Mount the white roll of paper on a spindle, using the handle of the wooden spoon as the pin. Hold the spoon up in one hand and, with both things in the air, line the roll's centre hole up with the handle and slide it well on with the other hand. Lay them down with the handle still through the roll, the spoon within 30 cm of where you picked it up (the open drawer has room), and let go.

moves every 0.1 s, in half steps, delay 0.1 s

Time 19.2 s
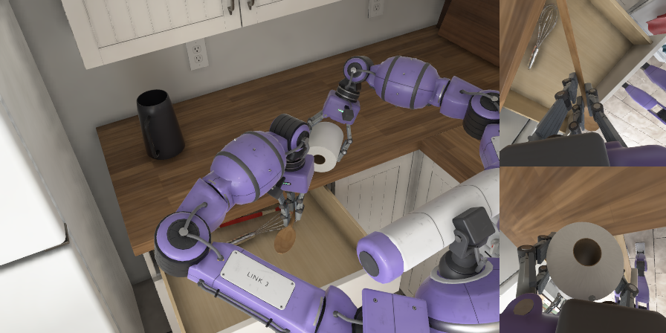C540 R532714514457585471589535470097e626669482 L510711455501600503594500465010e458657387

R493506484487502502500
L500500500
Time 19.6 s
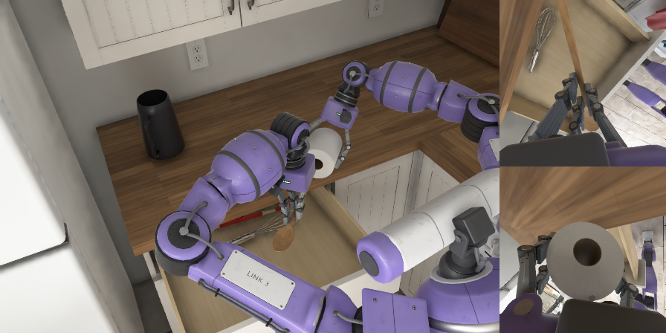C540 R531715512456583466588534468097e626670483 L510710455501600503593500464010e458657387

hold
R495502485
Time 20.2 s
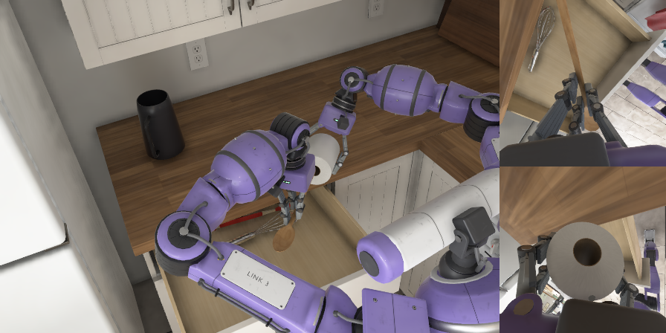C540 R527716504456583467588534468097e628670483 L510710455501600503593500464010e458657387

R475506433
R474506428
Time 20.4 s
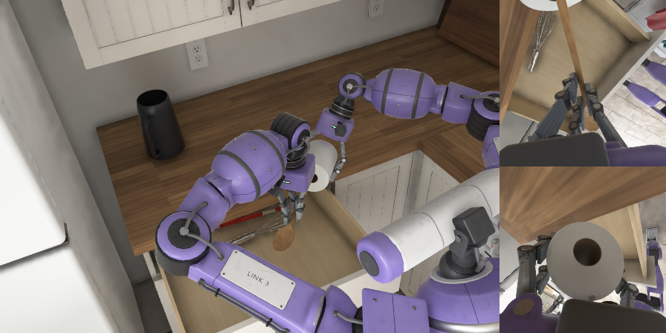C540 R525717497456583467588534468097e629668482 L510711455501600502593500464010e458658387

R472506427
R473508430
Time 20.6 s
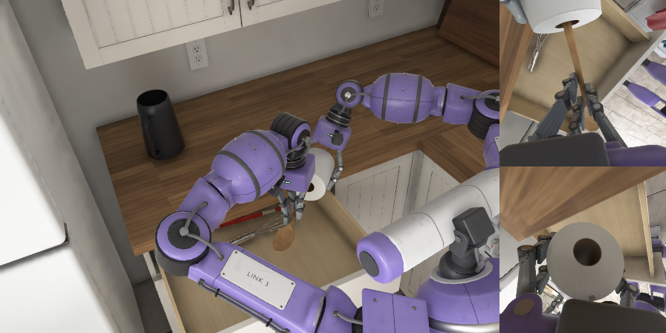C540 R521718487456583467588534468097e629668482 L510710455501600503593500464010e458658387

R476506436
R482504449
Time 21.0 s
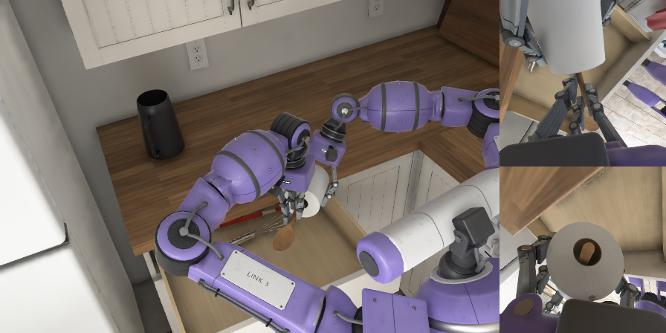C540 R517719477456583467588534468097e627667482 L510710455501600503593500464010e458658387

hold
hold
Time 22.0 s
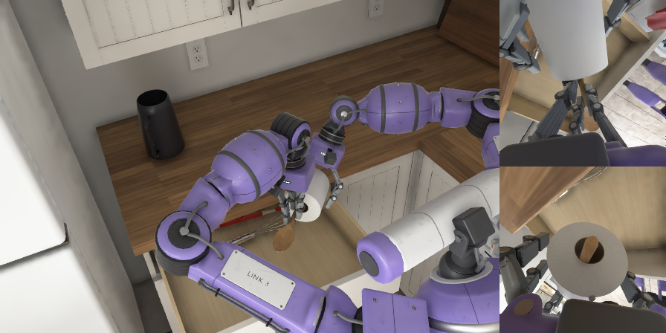C540 R517719477456583467588534468128e627667482 L510711455501600502593500464010e458658388

L500498500503500499500
hold
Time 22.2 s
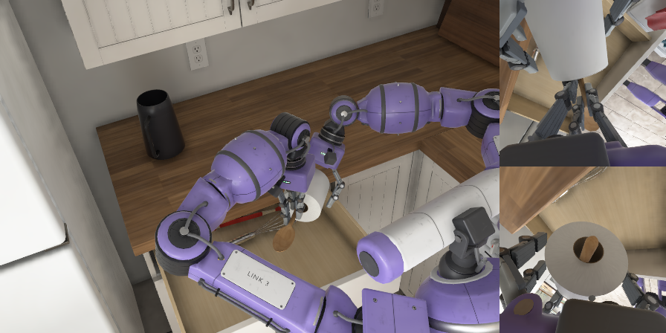C540 R517719477456583467588534468128e627667482 L510710455501600503593500464010e458658387

hold
R504490500e502488497
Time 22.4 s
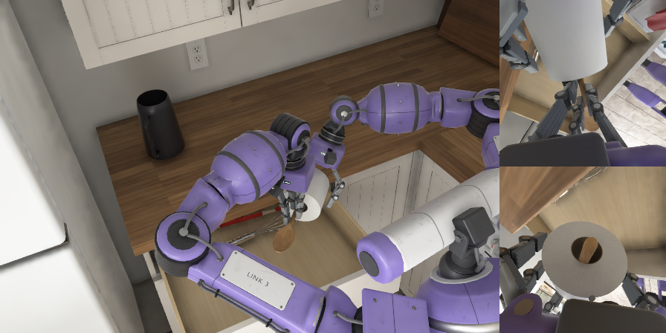C540 R517719477456583467588534468128e627667482 L510710455501600503593500464010e458658387

R512470503
R522446506
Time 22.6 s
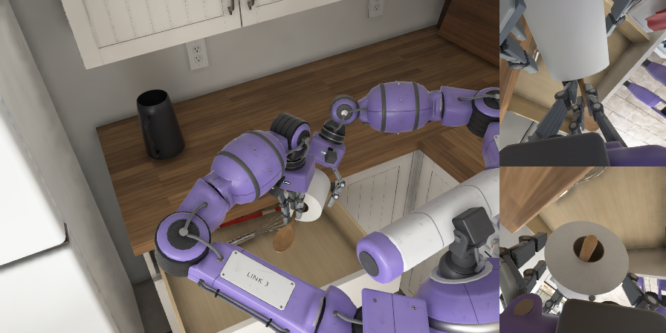C540 R518716477456583467588534468128e628665481 L510711455501600503593500464010e458658387

R531428507
R535424519 L502514501e500500500
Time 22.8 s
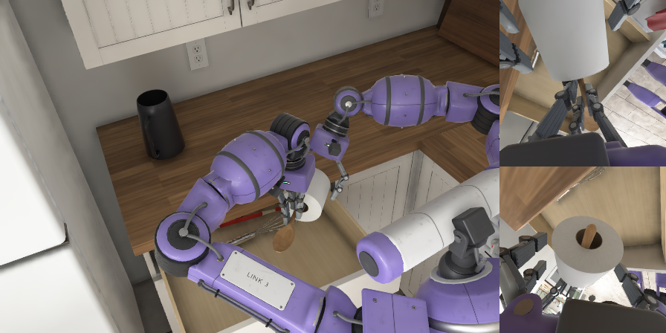C540 R521708478456583467588534468128e631662480 L510710455501600503593500464010e458658387

R536428536 L502538501e497508501
R535444554 L500566500e495516501
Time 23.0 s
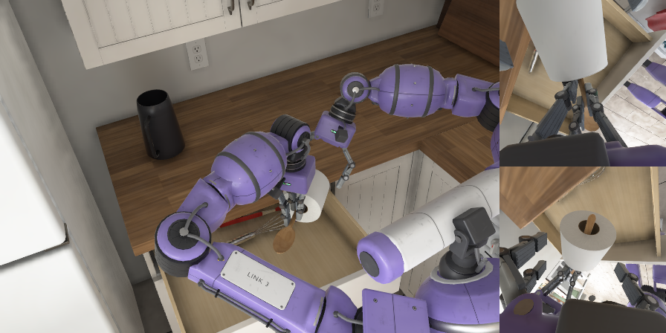C540 R525700482456583467588534468128e633660479 L510714455501600503593500464010e457658387

R532460564 L500590500499502497500
R524474557 L500602500
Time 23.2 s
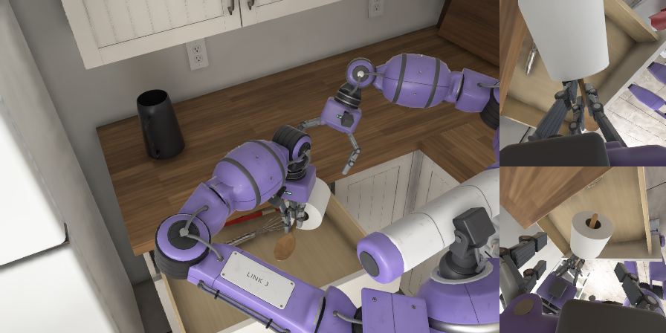C540 R529695488456583467588534468128e634659479 L510724456501600503593500464010e456661388

R516484543 L498606499
R509492524 L500602500501500498500e494534510
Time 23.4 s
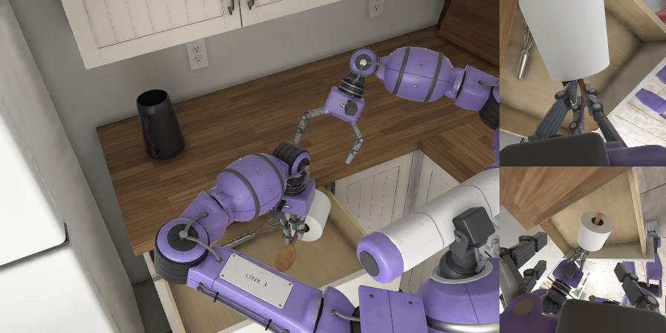C540 R531694493456583466588534468128e633659479 L510736456502600502593499463010e455666389

R504496509 L500600500
L500584500501500498500
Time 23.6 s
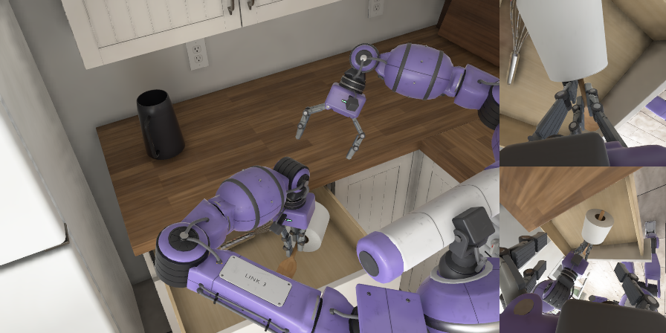C540 R531693495456583466588534468128e633659479 L510747456502600502593499464010e455670391

L501564498
L500546500503500499500
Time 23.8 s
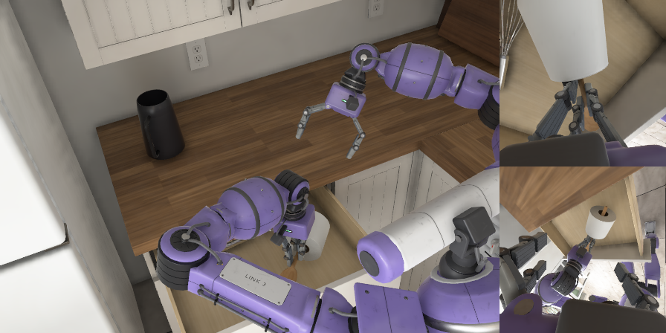C540 R531693495456583466588534468128e633659479 L510756456503600502593498463010e455674392

L500538500508500498500
L500536500513500494500
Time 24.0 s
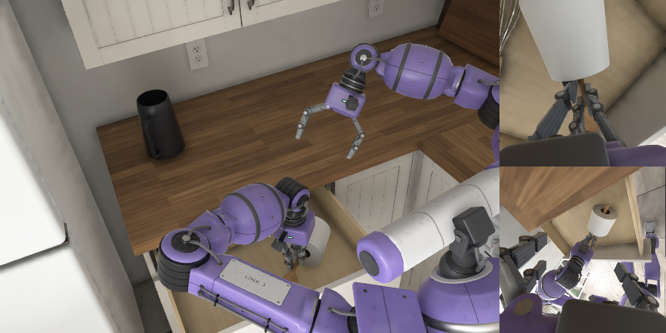C540 R531693495456583467588534468128e633659479 L510760456504600506593498463010e454676392

L500536500520500491500
L500534500521500492500
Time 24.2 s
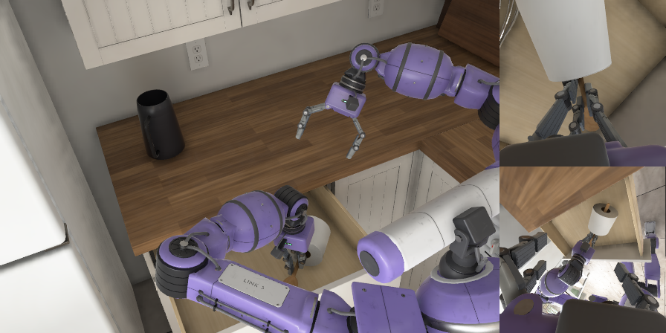C540 R531693495456583467588534468128e633659479 L510763456507599511593498463010e452678388

L500526500518500494500
R500500500 L500516500510500495500
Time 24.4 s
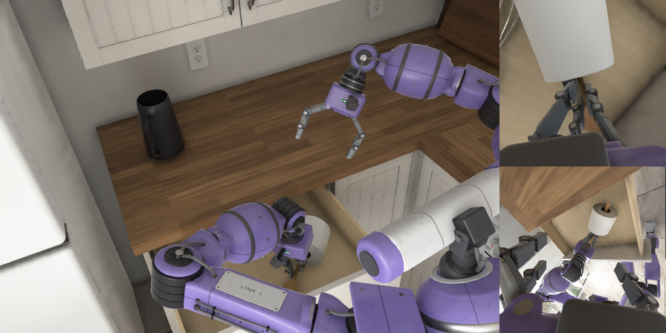C540 R531693495456583467588534468128e633659479 L510766456509598518593498463010e451680385

Re500502500 L500508500504500498500e499496495
hold
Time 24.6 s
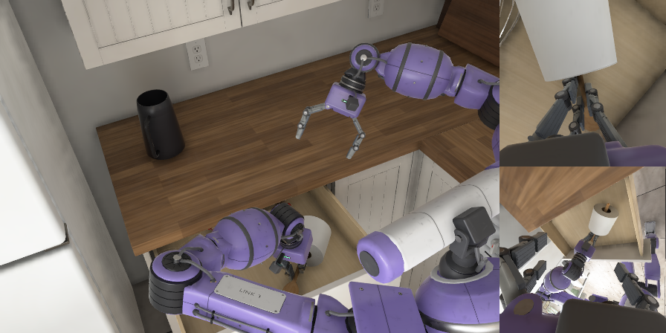C540 R531693495456583467588534468128e633659479 L510767456510597520593498463010e451680384

hold
L500498500
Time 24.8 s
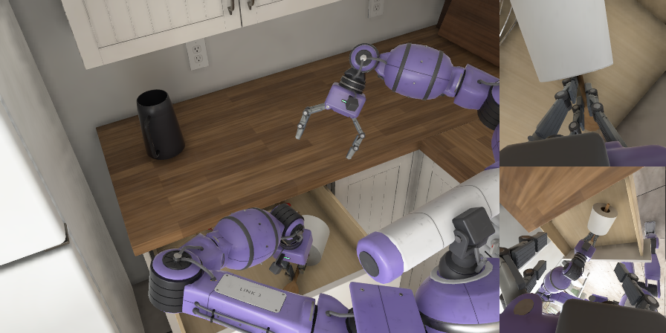C540 R531693495456583467588534468128e633659479 L510767456510597520593498463010e451679384

hold
hold
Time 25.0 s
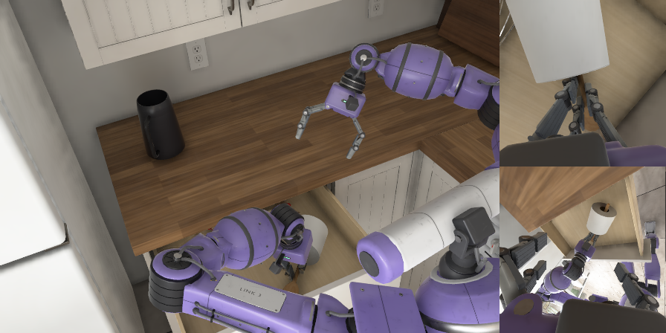C540 R531693495456583467588534468128e633659479 L510767456510597520593498463010e451679384

L500500500500500500530
hold
hold
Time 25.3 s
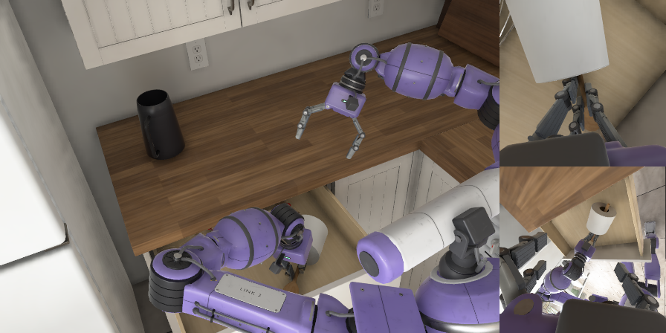C540 R531693495456583467588534468128e633659479 L510767456510597520593498463010e451679384

hold
hold
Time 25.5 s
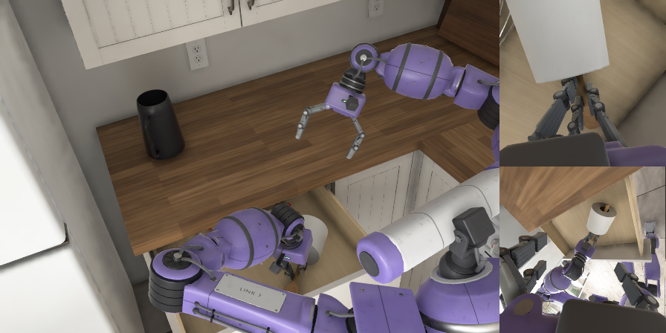C540 R531693495456583467588534468128e633659479 L510767456510597520593498463038e451679384

hold
hold
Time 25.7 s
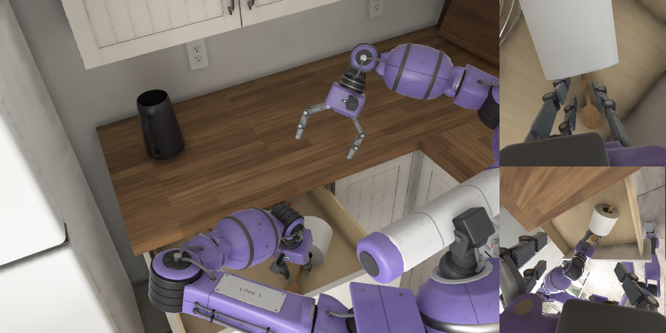C540 R531693495456583467588534468128e633659479 L510767456510597520593498463040e451679384

hold
L500496500
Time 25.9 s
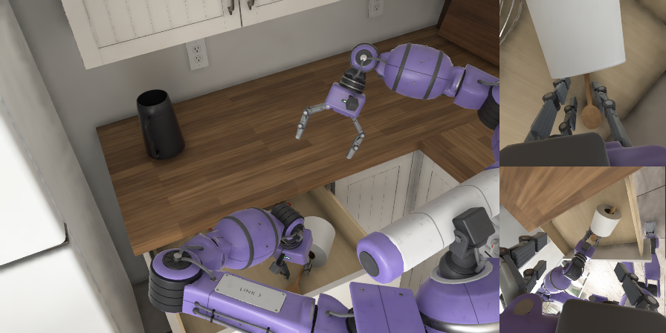C540 R531693495456583467588534468128e633659479 L510767456510597520593498463040e451679384

L498476496
L495452490
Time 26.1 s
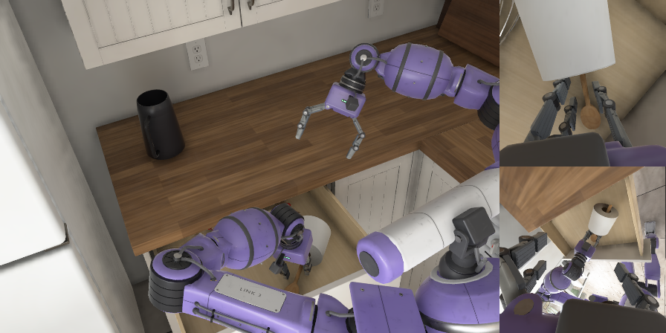C540 R531693495456583467588534468128e633659479 L510766456510598520593498463040e450678383

L492426483
L489410479
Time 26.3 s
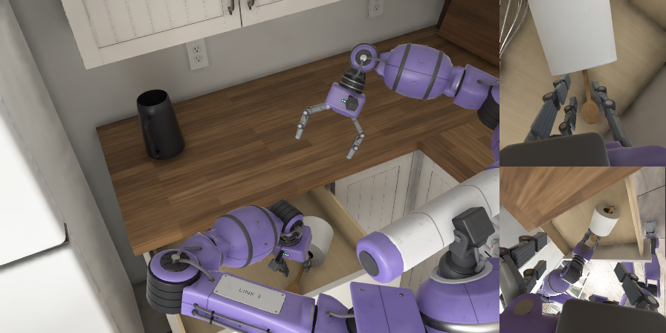C540 R531693495456583467588534468128e633659479 L509760454510597520593498463040e450675379

L488402477
L488404474e499464452
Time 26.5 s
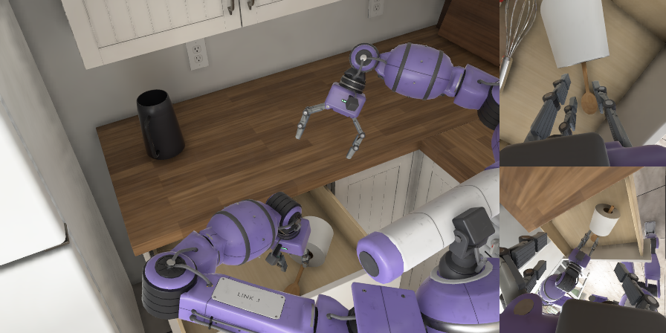C540 R531693495456583467588534468128e633659479 L508749452510597520593498463040e449672374

L488408474e503462457
L487416476
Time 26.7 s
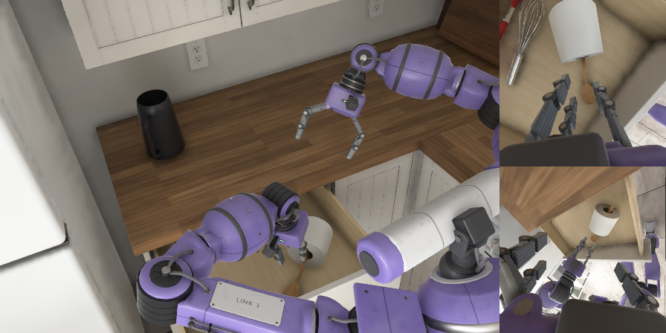C540 R531693495456583466588534468128e633659479 L506736448510597520593498463040e449667369

L490436482
L493458489
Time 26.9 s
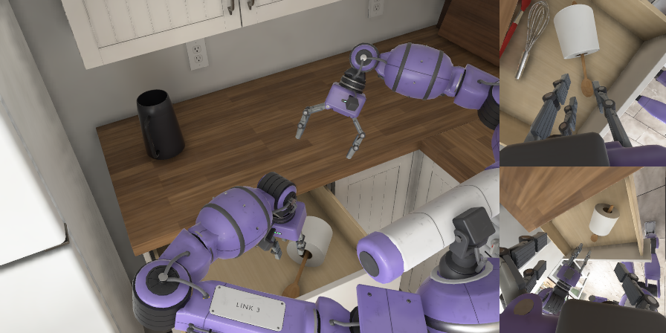C540 R531693494456583467588534468128e633659479 L505729446510597521593498463040e450665365

L496480495
hold
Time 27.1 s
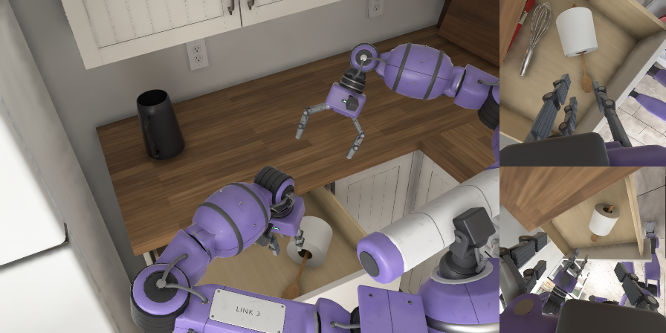C540 R531693495456583467588534468128e633659479 L505726445510597520593498463040e450665364

hold
hold
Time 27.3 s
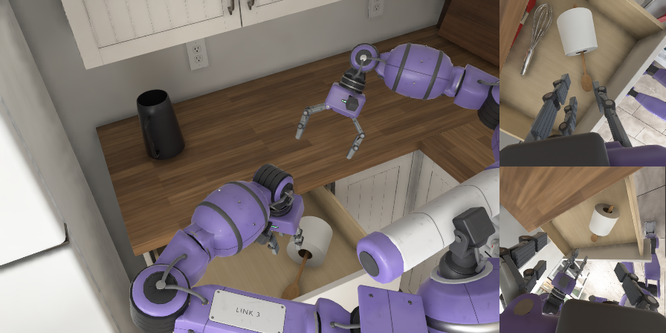C540 R531693495456583467588534468128e633659479 L505726445510597520593498463040e450665364

hold
hold
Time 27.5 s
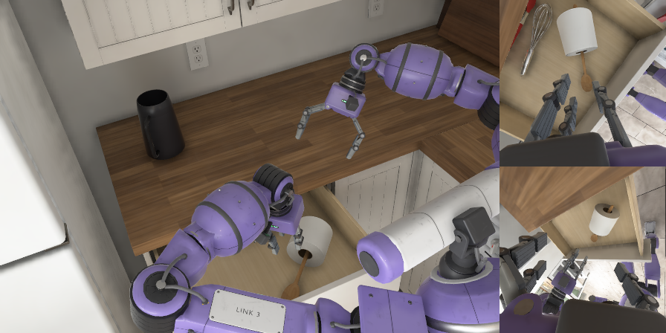C540 R531693495456583467588534468128e633659479 L505726445510597520593498463040e450665364

hold
hold
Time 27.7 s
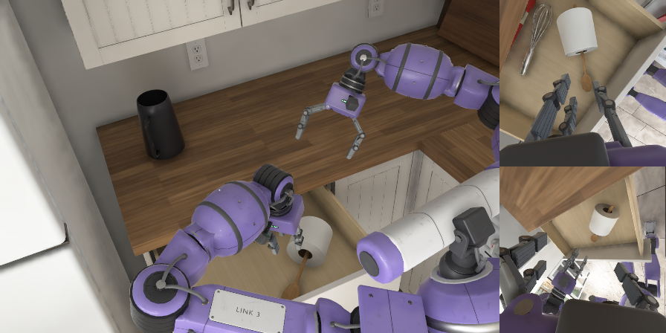C540 R531693495456583467588534468128e633659479 L505726445510597520593498463040e450665364

hold
hold
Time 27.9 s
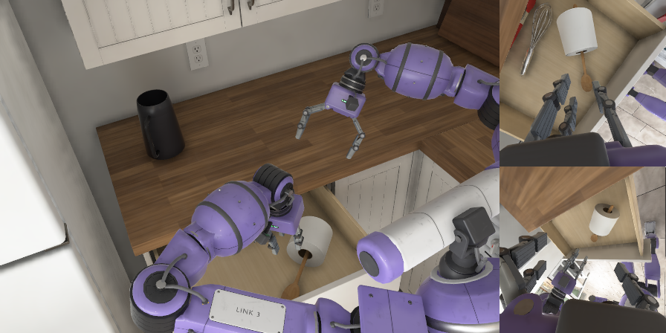C540 R531693495456583467588534468128e633659479 L505726445510597520593498463040e450665364

done
